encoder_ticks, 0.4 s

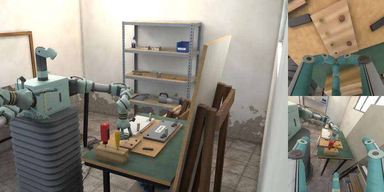R joints 49 63 7 105 -80 110 -140, 374 -301 462, 19 94 -29, 95 -25 -17, 142, tips 0 -82 147, 71 41 147, -71 41 147. L joints 79 43 -87 107 -133 106 41, 477 208 69, 0 0 -100, 98 19 0, 6, tips 0 11 132, 10 -5 132, -10 -6 132. Torso joints 402. Base. Camera 1343 -1160 859, -44 85 -29, 88 47 1
2608,2764,2130,3242,1132,3296,457,142,0,-82,147,71,41,147,-71,41,147,2945,2538,1057,3262,533,3258,2512,6,0,11,132,10,-5,132,-10,-6,132,402,0,0,2048

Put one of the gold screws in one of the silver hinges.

2609,2764,2130,3243,1132,3296,458,142,0,-82,147,71,41,147,-71,41,147,3027,2568,1068,3287,579,3324,2474,4,0,11,132,9,-5,132,-9,-5,132,402,0,0,2048
